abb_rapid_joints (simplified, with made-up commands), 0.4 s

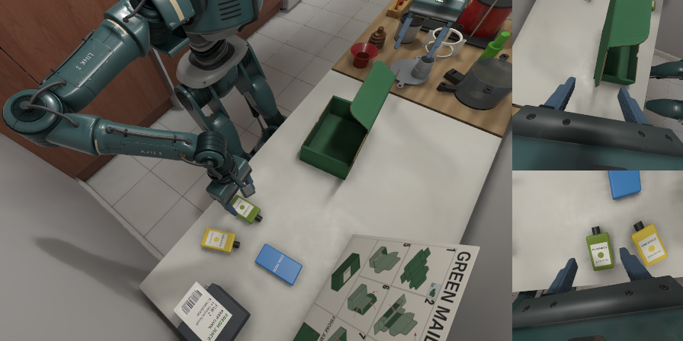R joints 59 85 -81 121 68 -62 36, 372 -372 94, 21 2 -98, 8 -100 -1, 74. L joints 77 50 -70 82 111 -78 -55, 536 199 251, 4 -60 -80, -100 -9 2, 74. Torso joints 401. Base. Camera 600 -526 710, -35 35 -87, 79 61 -8
T_ROB_R: MoveAbsJ [58.6,84.9,-81.4,120.7,68.2,-61.7,36.2], v10, fine, tool0;
T_ROB_R: g_MoveTo 73.6;
T_ROB_L: MoveAbsJ [76.9,49.9,-69.6,81.9,111.0,-78.3,-55.5], v10, fine, tool0;
T_ROB_L: g_MoveTo 74.1;
Set_torso [400.7];
Set_base [0.0,0.0,0.0];

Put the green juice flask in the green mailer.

T_ROB_R: MoveAbsJ [53.5,81.6,-84.3,116.3,62.4,-55.4,38.8], v150, fine, tool0;
T_ROB_L: MoveAbsJ [76.9,49.9,-69.6,81.9,110.9,-78.3,-55.4], v10, fine, tool0;
